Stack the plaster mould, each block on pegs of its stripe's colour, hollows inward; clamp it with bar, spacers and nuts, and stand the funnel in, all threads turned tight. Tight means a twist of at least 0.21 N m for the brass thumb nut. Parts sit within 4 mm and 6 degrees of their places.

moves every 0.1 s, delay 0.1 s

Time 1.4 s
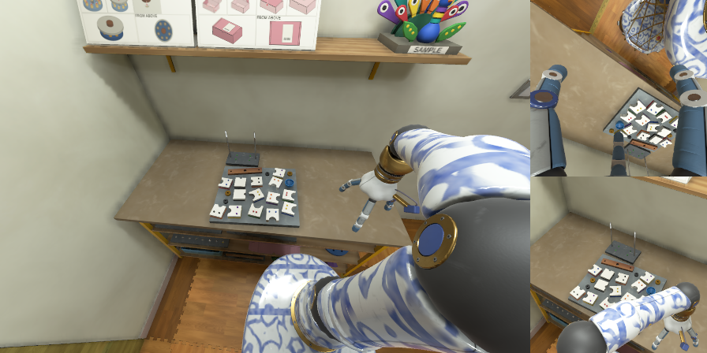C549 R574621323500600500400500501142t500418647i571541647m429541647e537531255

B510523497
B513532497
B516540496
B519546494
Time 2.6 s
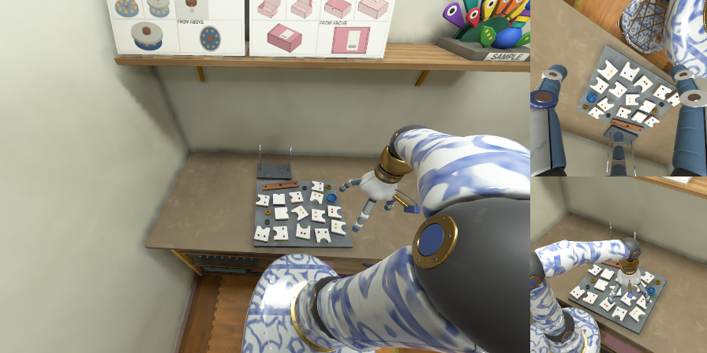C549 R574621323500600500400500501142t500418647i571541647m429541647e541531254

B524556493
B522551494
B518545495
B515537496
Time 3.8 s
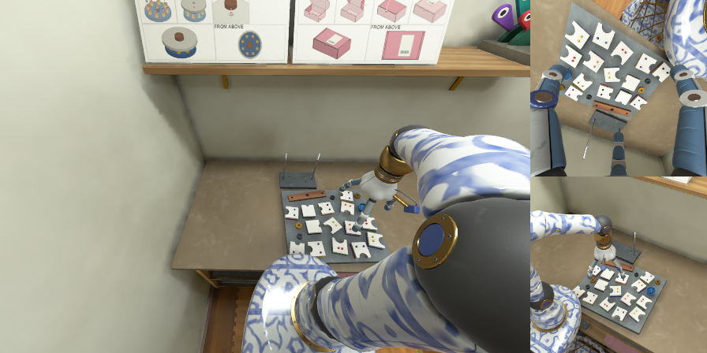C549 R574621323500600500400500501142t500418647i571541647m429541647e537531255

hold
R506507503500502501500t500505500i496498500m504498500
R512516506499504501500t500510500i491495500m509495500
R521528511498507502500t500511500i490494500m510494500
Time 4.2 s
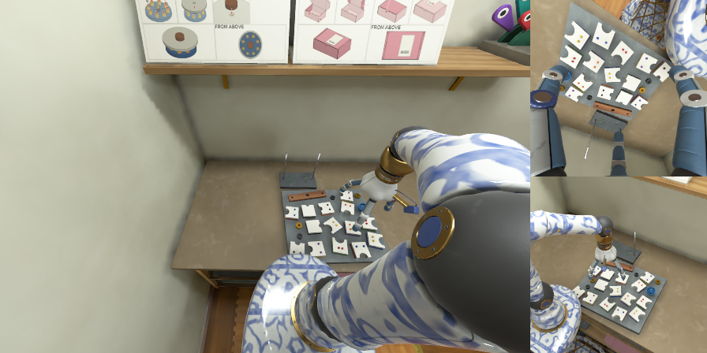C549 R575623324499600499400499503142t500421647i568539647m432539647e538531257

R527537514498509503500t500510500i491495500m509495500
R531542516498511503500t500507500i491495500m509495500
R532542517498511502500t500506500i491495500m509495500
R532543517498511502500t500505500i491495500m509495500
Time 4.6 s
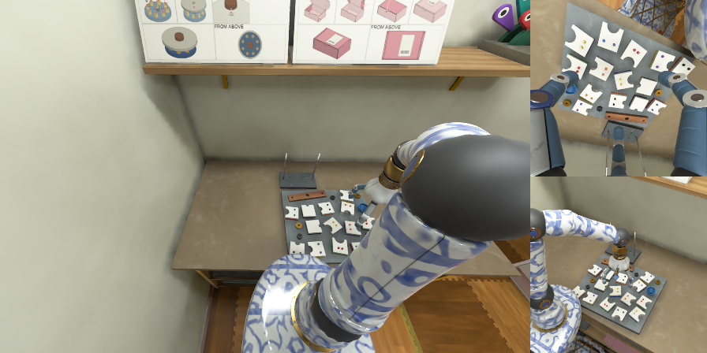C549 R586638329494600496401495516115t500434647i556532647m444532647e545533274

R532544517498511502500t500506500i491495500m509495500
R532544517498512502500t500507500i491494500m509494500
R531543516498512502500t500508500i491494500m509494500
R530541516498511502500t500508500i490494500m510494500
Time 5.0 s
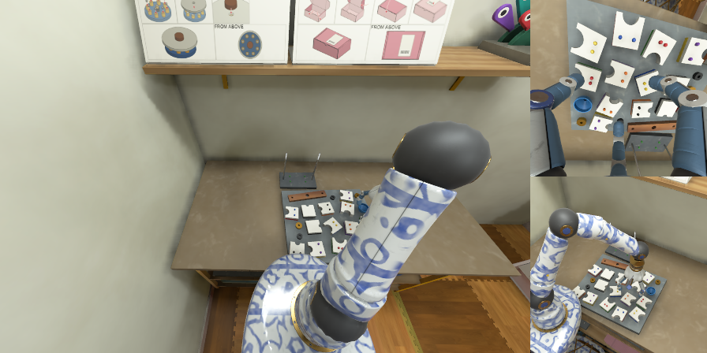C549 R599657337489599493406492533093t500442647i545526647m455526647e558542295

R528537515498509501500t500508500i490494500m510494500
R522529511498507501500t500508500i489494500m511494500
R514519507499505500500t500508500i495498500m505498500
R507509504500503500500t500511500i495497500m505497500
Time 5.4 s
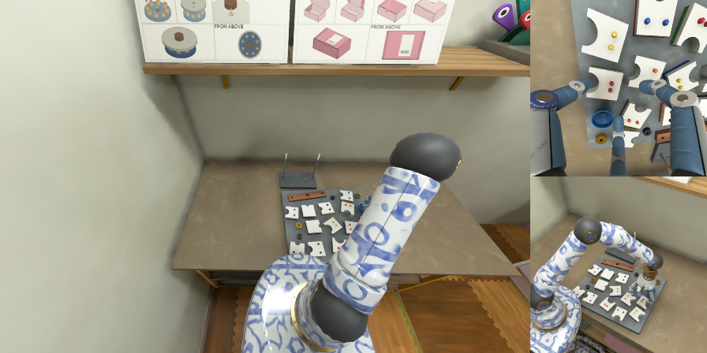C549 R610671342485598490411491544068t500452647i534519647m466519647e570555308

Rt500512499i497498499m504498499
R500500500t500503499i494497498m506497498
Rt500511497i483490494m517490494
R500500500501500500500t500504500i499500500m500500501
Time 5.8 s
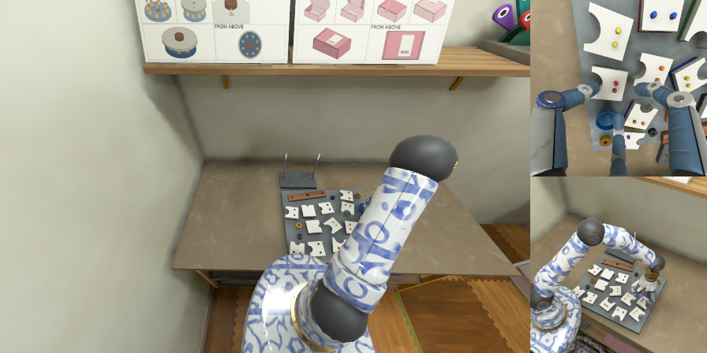C549 R611672343485598491412491546053t500462646i528516646m472516646e572558310

R500504500507500503500t500510498i491495497m509495497
R501507501513501506500t500499502i508505503m492505503
R502508501515502508500t500498501
R502509501514501507500
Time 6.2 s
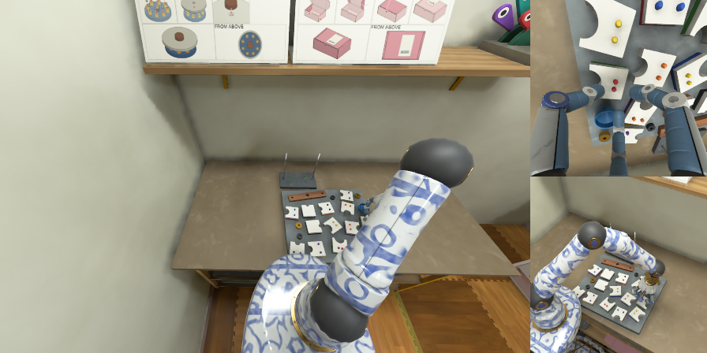C549 R611675344478597505413478545046t500468646i526515646m474515646e577557305

R501510501509501504500
R500509500
R499507500
R499505500
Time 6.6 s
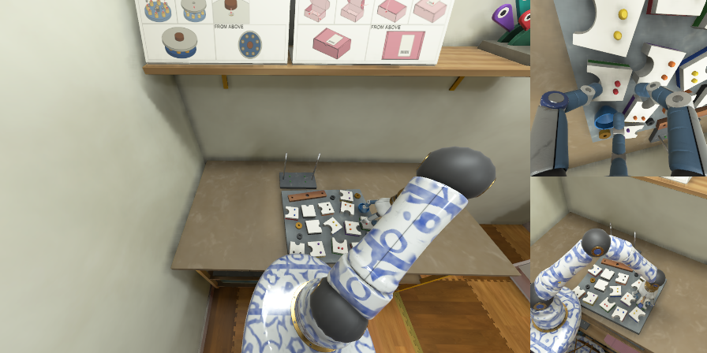C549 R611679344475596513415471543051t500466646i529517647m471517647e582559302

R497503500
R495501501
R496496501
R499491500499500500500
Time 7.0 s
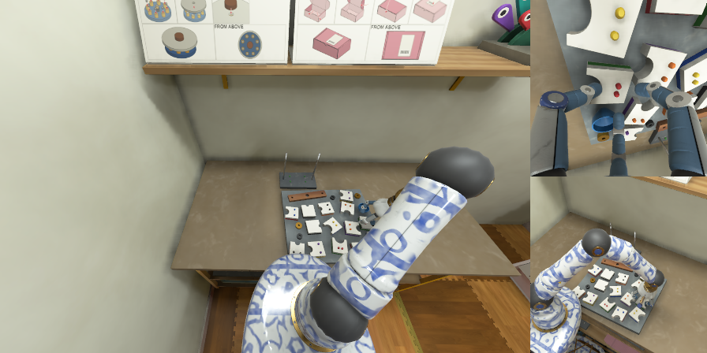C549 R610679344475596513415471543052t500466646i529517647m471517647e582559303

R500489499494499497500
R500488499488498494500
R499488500485498493500
R499489499485499493500
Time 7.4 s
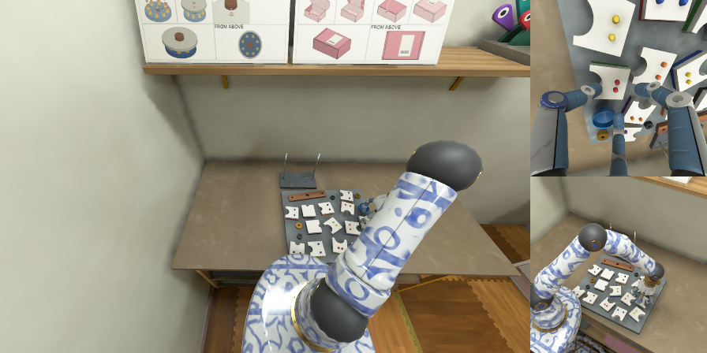C549 R610674343480598502413481545052t500466646i529517647m471517647e577557305

R500493499491500495500
hold
hold
hold
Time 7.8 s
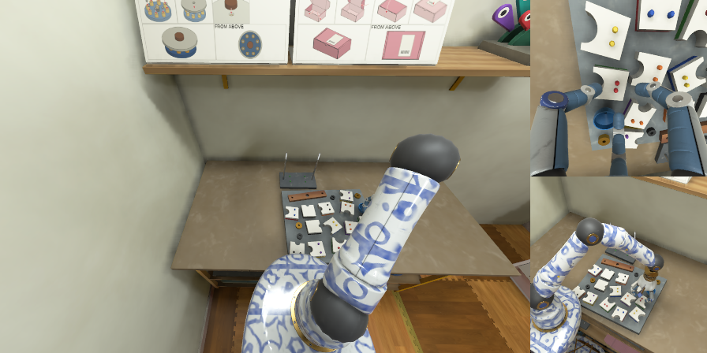C549 R610672343485599491412491546052t500466646i529517647m471517647e571557309

R500505500506500503500
R501509500513501507500
R503509500515501508500
R502509501514501507500
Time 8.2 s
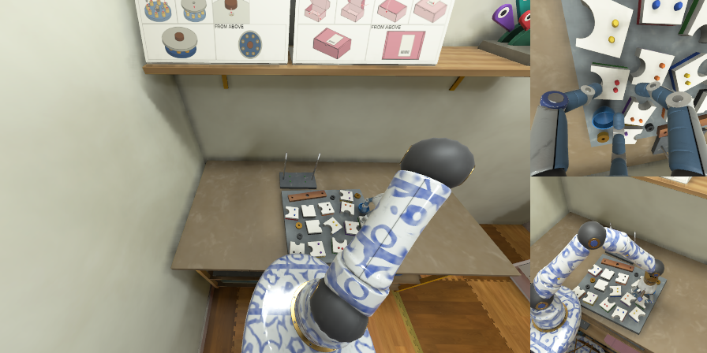C549 R610675343479598503413480545052t500466646i529517647m471517647e575557306

R501509501509501504500e514504492
R501509499e507505499
R500508500e503504502
R499505500e502503502
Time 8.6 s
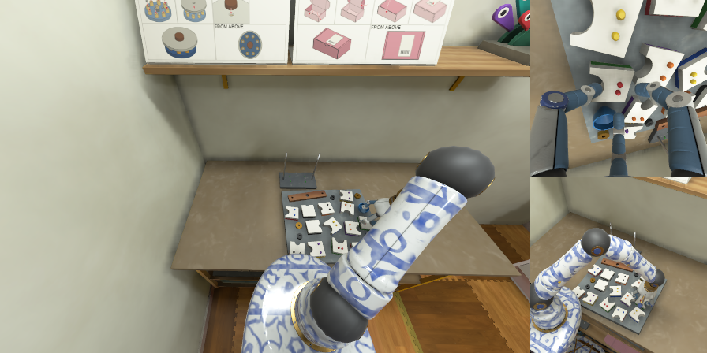C549 R610678344474596513414471543052t500466646i529517647m471517647e581558303

R497502500
R495500501
R496496501
R499492500499500500500
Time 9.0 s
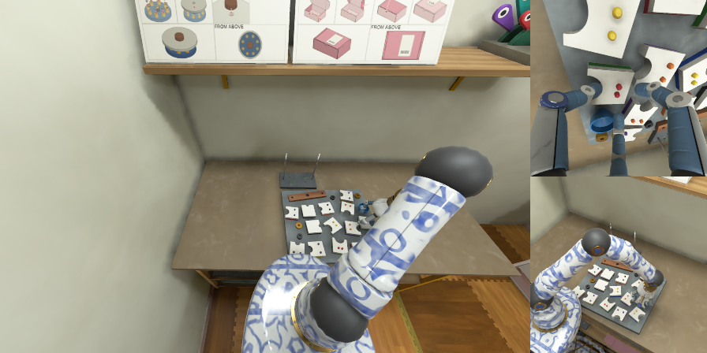C549 R609679344474596513415471543052t500466646i529517647m471517647e581559303

R500489499494499497500
R499487499488499494500
R498487500485499493500
R499489500486499493500
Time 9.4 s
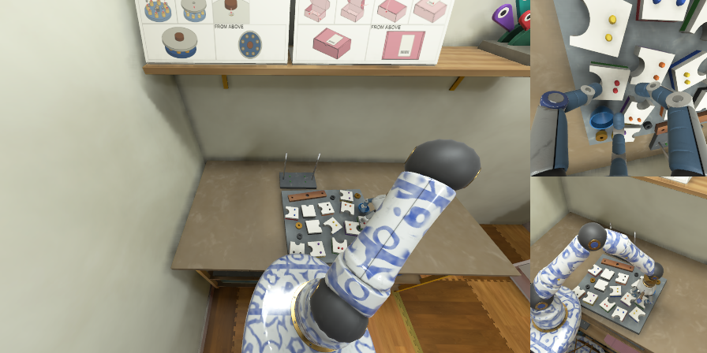C549 R609674343481598499412483545052t500466646i529517647m471517647e574557307

R500493500491499495500
hold
R500500499
hold
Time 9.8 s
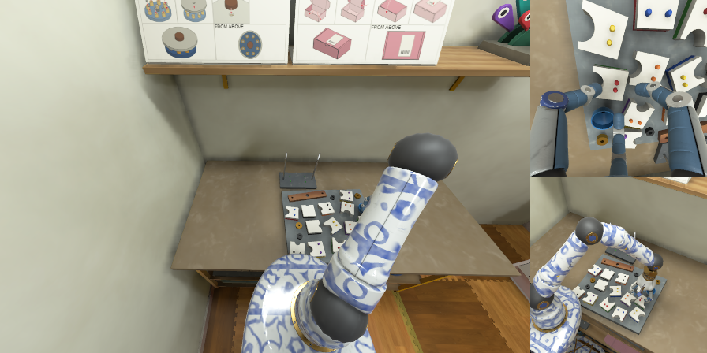C549 R609672343485599491412491546052t500466646i529517647m471517647e570557310

R500500500500500499500
R498502503504500493500
R497505506509500486500
R496506507512500482500
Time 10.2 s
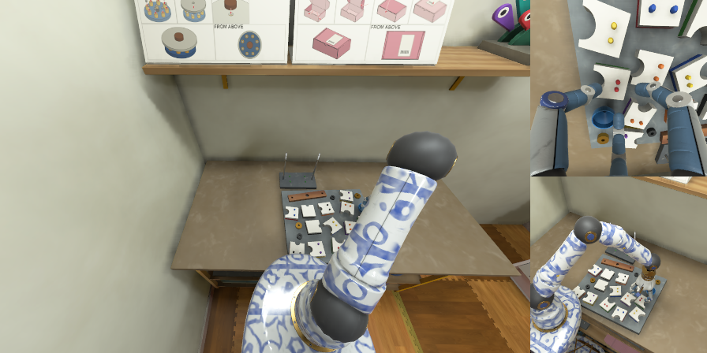C549 R608673344492600495411495545052t500466646i529517647m471517647e569556309

R496507508513500480500
R496506508512500481500
R496506506510500484500
R498507504506500490500
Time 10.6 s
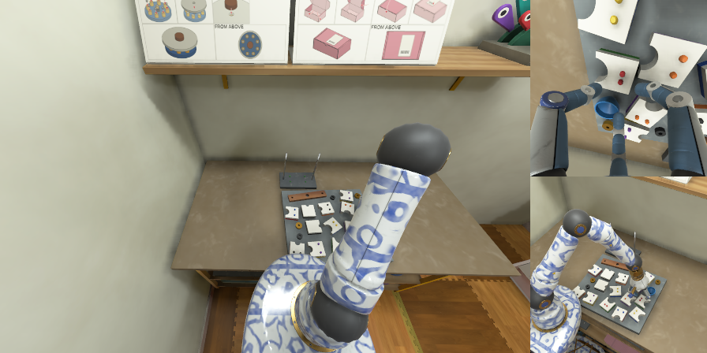C549 R608676348519597513412511546052t500466646i529517647m471517647e560550307

R499509501
R500508500
R501505500
R503502500
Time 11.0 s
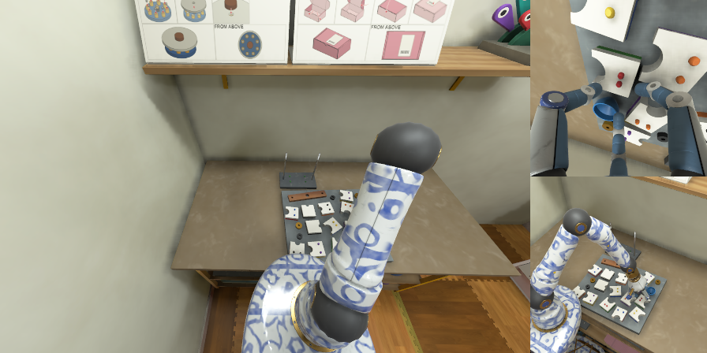C549 R608679348525596516413515546052t500466646i529517647m471517647e558551309

R505500499
R505497499m499499500
R502493499499500501500
R501491497496500507500
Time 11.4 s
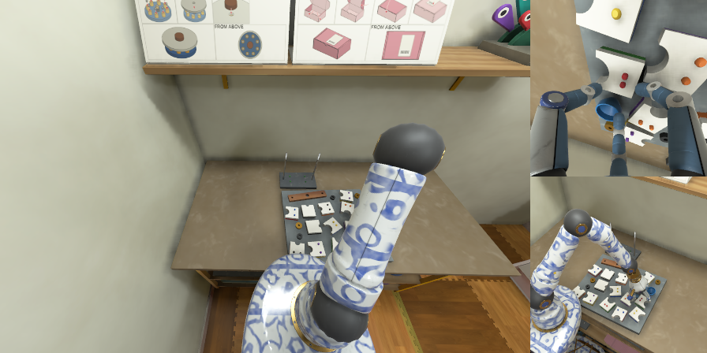C549 R609679348525596516413515546052t500466646i529517647m471517647e560551308

R502491495491500514500
R504491493488500519500e516508501
R503491492487500520500
R502491492488500519500
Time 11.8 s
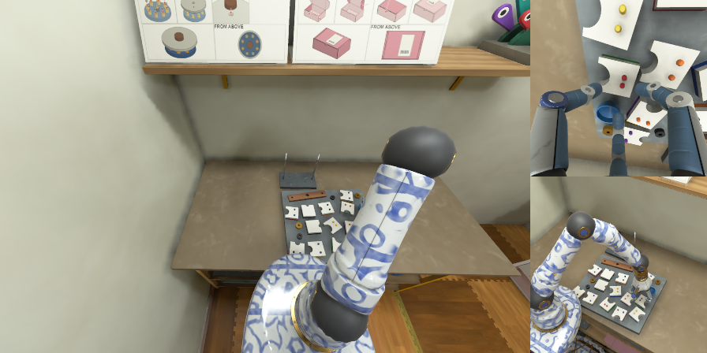C549 R609675345504600503411502545052t500466646i529517647m470517647e563551307

R503493493490500516500
R502496496494500510500
hold
hold
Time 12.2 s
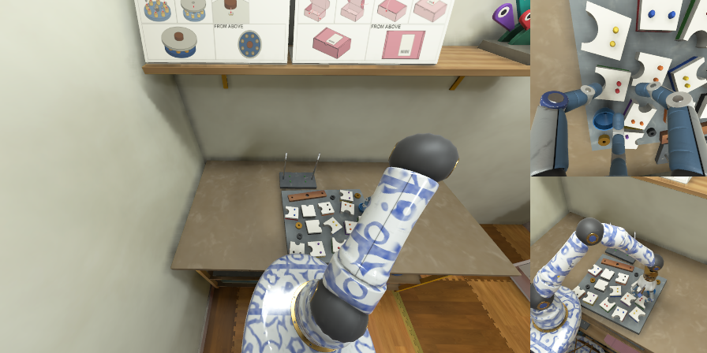C549 R610672343485599491412491546052t500466646i529517647m470517647e570557309

hold
R500501498504492500500t500497500i503501500m498502500
R499502496508484500500t500496500i504502500m496503500
R498503495510479500500t500496500m497502500
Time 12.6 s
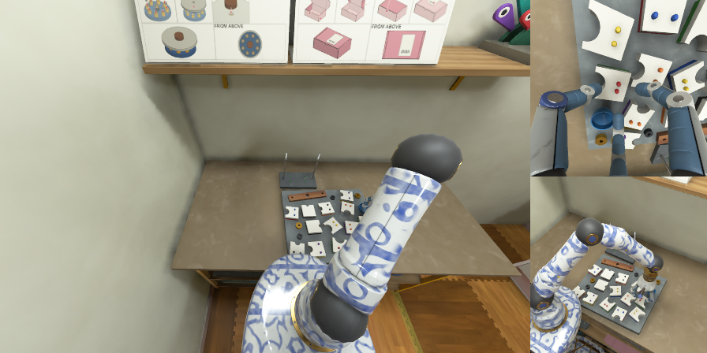C549 R610672342486599494408489538055t500465646i530518647m469517647e571556308

R498503495511477499500
R498503495512476498500
R498502495511477498500
R498502495510479497500
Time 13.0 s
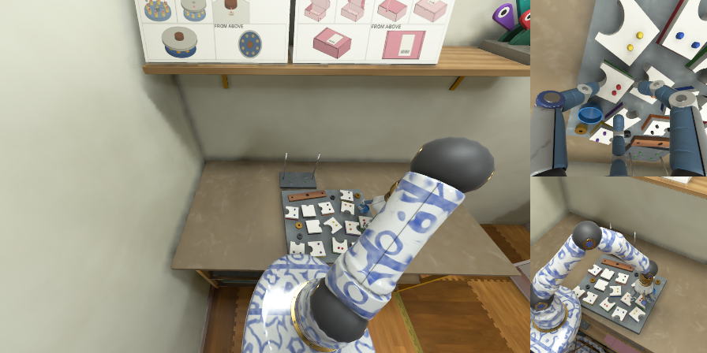C549 R609674341488599505401487504060t500462646i533519647m467519647e574553301

R498503496509482497500
R499501497505489498500
hold
hold
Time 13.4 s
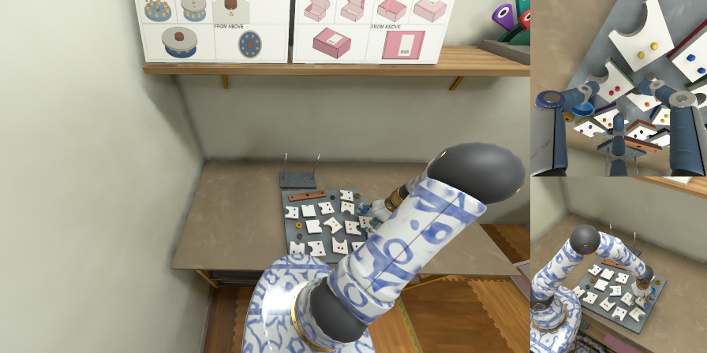C549 R608675339489599513402491481061t500462646i533519647m467519647e577551295

hold
R500507500e508504498
R500514500e514507498
R500517500e516509499
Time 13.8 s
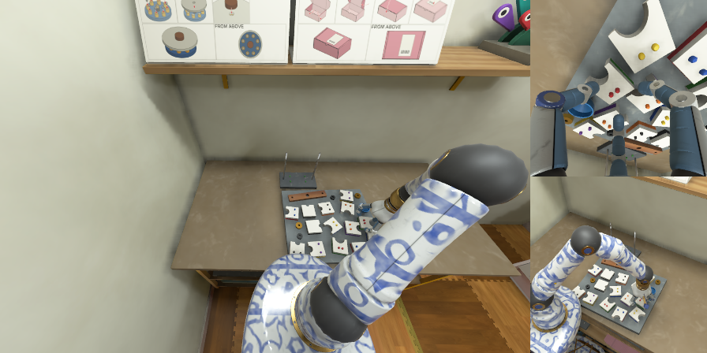C549 R608677339489599513402491481061t500462646i533519647m467519647e578551295

R500517500e514510499
R500515500e512510499
R500512500
R500507500
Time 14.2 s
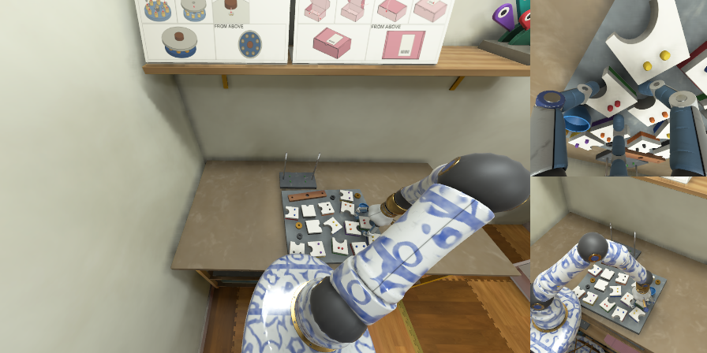C549 R608684339489599512402491482061t500462646i533519647m467519647e585556294

hold
hold
Rt500503500i498498500m503498500
Rt500508500i493496500m508495500
Rt500506500i496497500m504498499
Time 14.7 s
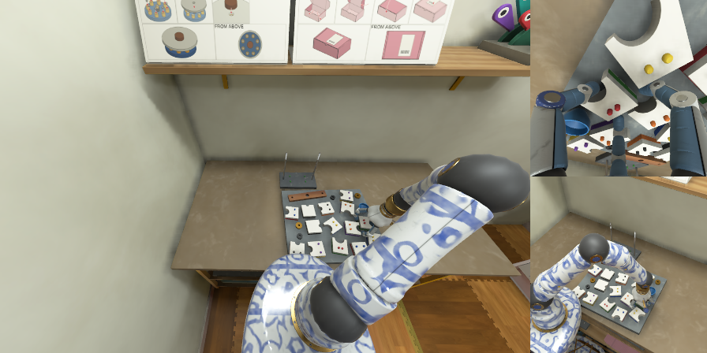C549 R608684339489599512402491482058t500463646i533519646m468518647e585556295

Rt500504499i493496499m506497498
Rt500504498i492495498m508495497
R499501501
R499499500t500506499i493496498m507494498
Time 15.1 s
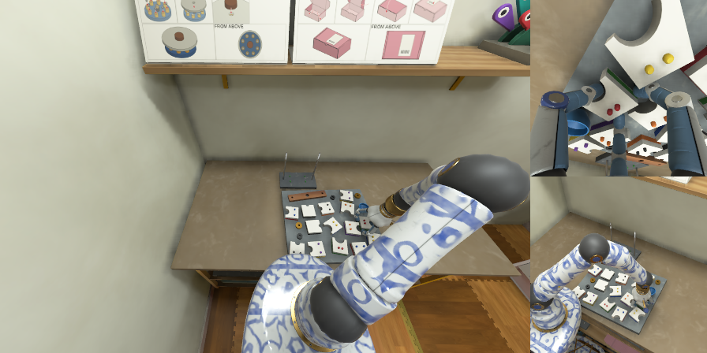C549 R608685339489599512402491482045t500468646i525515645m474516646e585556295

R500494500i496497499
R500488500i496498499m505494498
R500481500i497498499
R500477500
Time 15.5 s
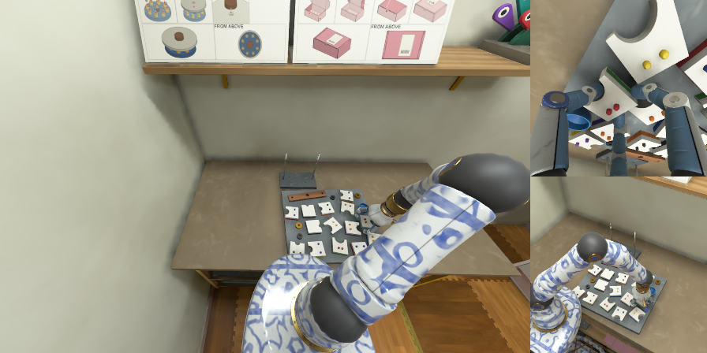C549 R608680339489599513402491482044t500468646i524514645m475516646e583554293

R500479500
R500484500
R500492500t500507498m504493498
hold
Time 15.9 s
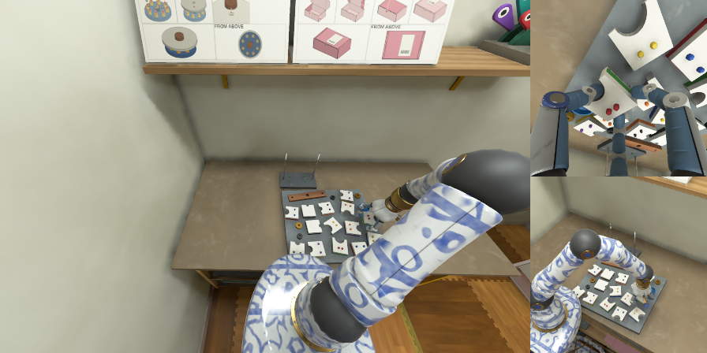C549 R608673339489599513402491482044t500468646i524514645m475515646e580550291

hold
R495495505
R488488511500499500500
R479480519
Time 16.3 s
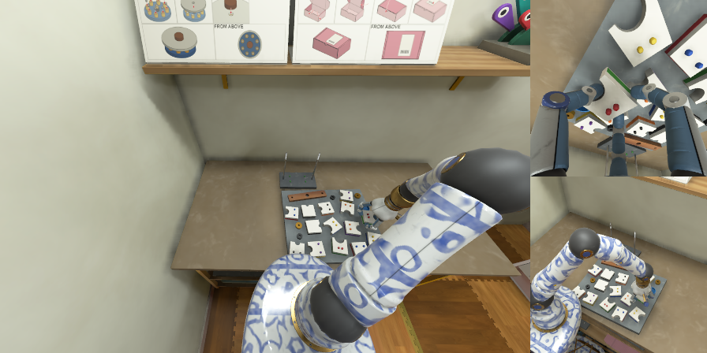C549 R606671342489599513402491481043t500468646i523514645m474515646e578549291

R473474526500499500500
R469471529500498500500
R468469530500498500500
R468468531500498499500
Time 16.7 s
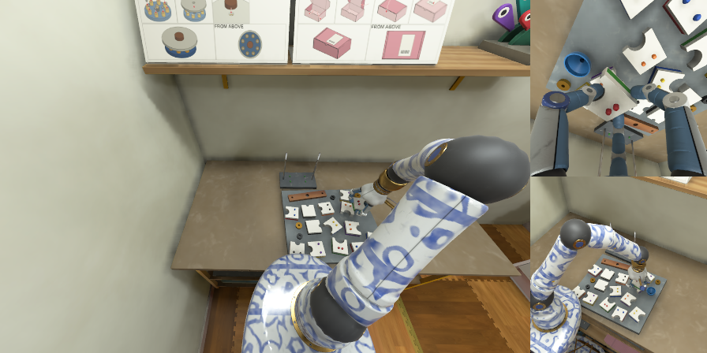C549 R593659353489599512403492479043t500468646i523514645m474515646e568544292

R468469531500498499500
R467469531500498500500
R468469530500498500500
R467469530500498500500
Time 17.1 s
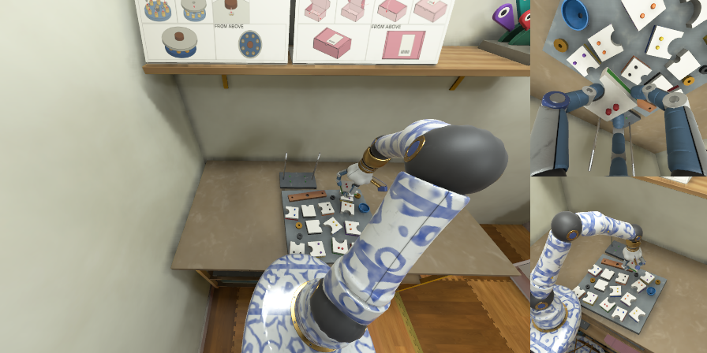C549 R581648364490599512403493477043t500468646i523514645m474515646e562542293

R467470531500498500500i499497500m504493499
R466473532500498500500
R465477533500498500500
R463482535500498500500
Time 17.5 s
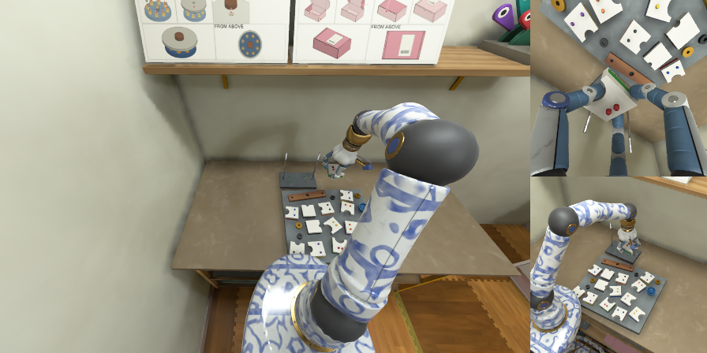C549 R567636378490599511404494474043t500468646i523512645m473515647e556542297

R462486536500498500500i498500499m506493497
R461492537500497500500
R462497537
R463499536500498500500
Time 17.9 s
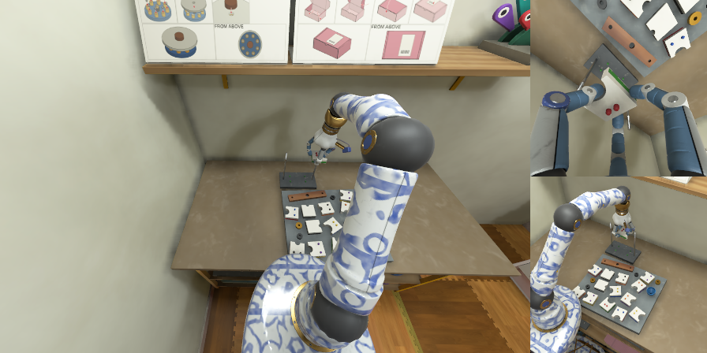C549 R551631393491599510405494470043t500468646i523512645m473515646e552547306

R466500532
R474500524501499500500
R483500515501499500500
R492499507
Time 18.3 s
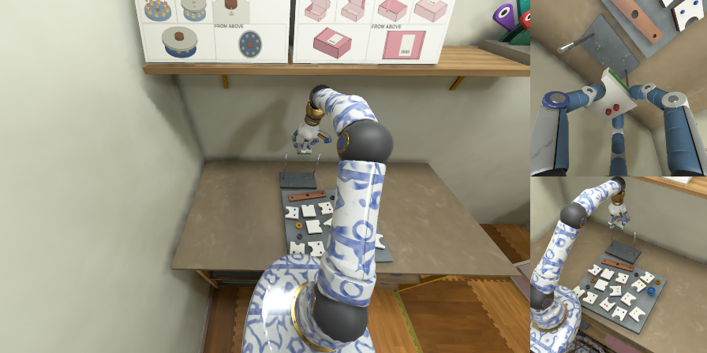C549 R538631405491599509405494469043t500468646i523512645m473515646e547556318

hold
hold
hold
hold
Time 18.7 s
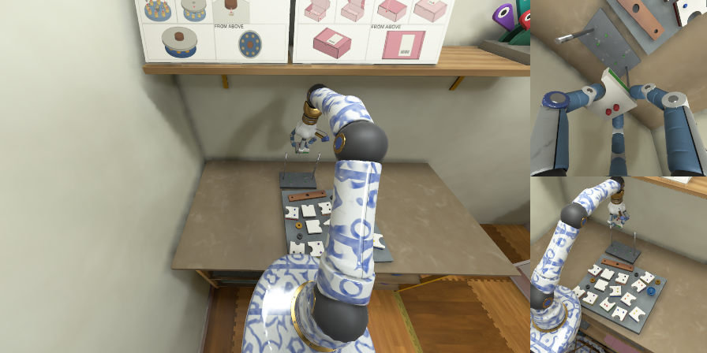C549 R536631406491599510405494468043t500468646i523512645m473515646e546557319

R501509502i499501500
R502520504
R500534504
R497543502
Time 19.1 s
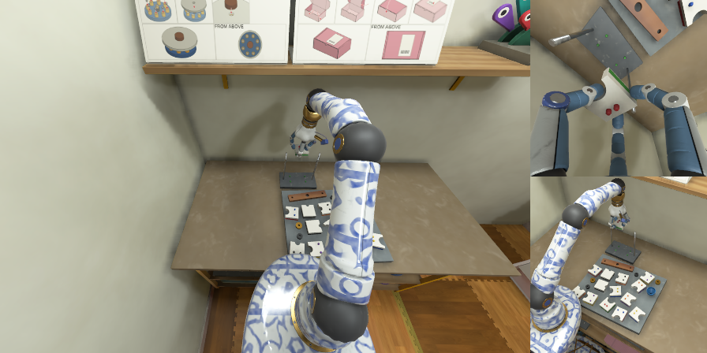C549 R537636407491599509405494468043t500468646i523513645m473515646e546558321

R495548500
R496550500501501500500
R496549500
R496549500
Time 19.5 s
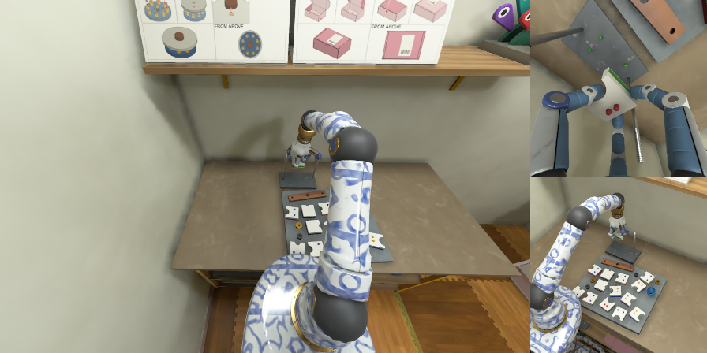C549 R535657407491599510405494469043t500468646i523513645m473515646e546564325

R496548500
R496546500
R496535500
R497523500
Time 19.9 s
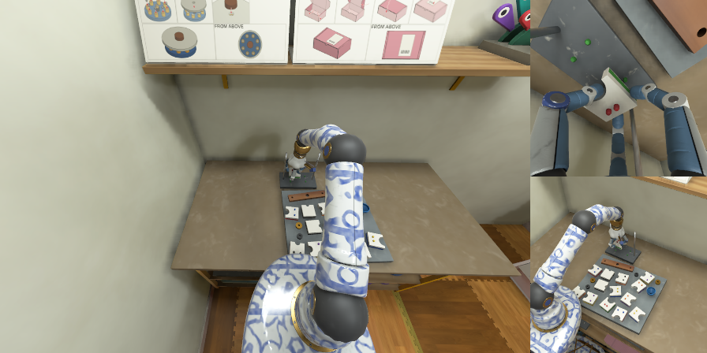C549 R533677407491599510405494469043t500468646i523513645m473515646e546572331

R499511500
hold
hold
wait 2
R499502499498497500500
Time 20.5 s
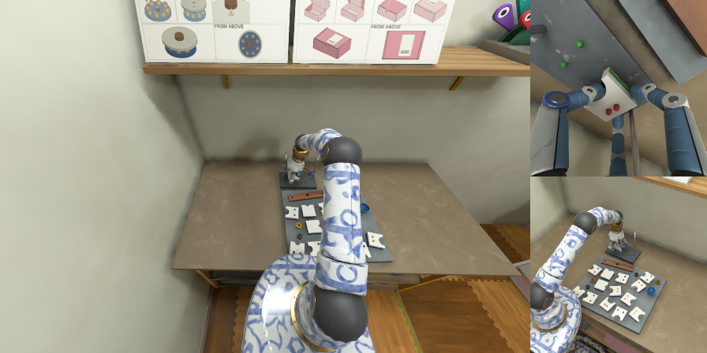C549 R533682407491599510405494469043t500468646i523513645m473515646e546575333

R498505498497494501500
R499506499
R500506499
R499506499
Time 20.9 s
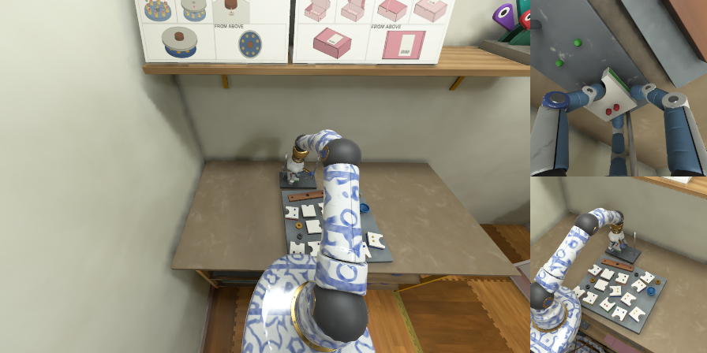C549 R532683407489599507407492464043t500468646i523513645m473515646e547578334

R500506500
R500504500
hold
R500501499
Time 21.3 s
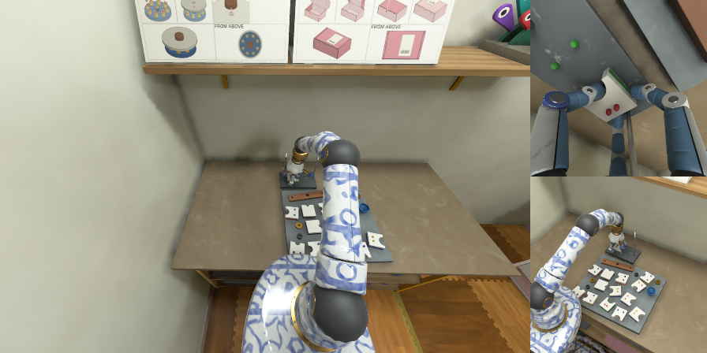C549 R532686407489599507407492464043t500469646i523513645m473515646e547579334

hold
Rt500505499m505495499
Rt500501500m502498500
Rt500499500i501500500m499500500
Rt500498500i502501500m499500500
Rt500498500m498500500
Rt500497500i503501500m498501500
Ri502501500
hold
